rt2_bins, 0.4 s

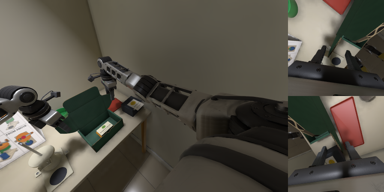R 619 -176 180, 0 11 -99, 100 3 0, 57. L 541 92 179, 6 -9 -99, -85 -53 -1, 60. Base. Head -38 40. Camera 107 -52 580, 60 -47 -64, -61 -79 0

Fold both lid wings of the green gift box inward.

0 128 128 128 128 128 128 228 128 128 128 128 128 128 248 128 128 128 128 128
